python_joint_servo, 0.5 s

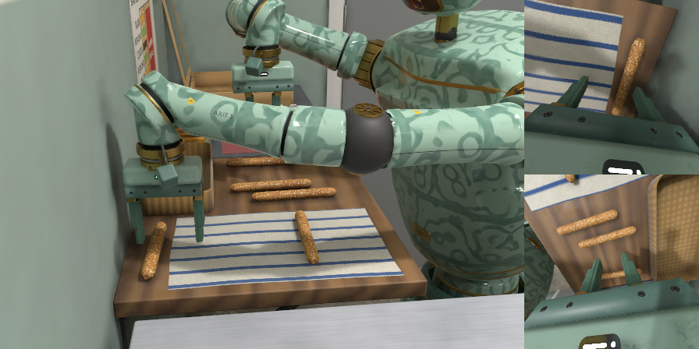R joints 130 36 -88 114 -107 118 -33, 458 -124 125, 0 1 -100, 96 -29 0, 35. L joints 110 0 -79 38 125 -122 -29, 685 57 35, -1 0 -100, 94 -33 -1, 81. Torso joints 154. Base. Camera 810 809 448, -32 -86 -39, -93 36 -2
right.servo_j([2.275, 0.629, -1.535, 1.998, -1.865, 2.056, -0.578])
right.gripper.move(0.035)
left.servo_j([1.921, -0.005, -1.373, 0.668, 2.177, -2.133, -0.505])
left.gripper.move(0.081)
torso.move(0.154)
base.move(0.000, 0.000, 0.000)

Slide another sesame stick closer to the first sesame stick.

left.servo_j([1.881, 0.007, -1.375, 0.692, 2.131, -2.087, -0.524])
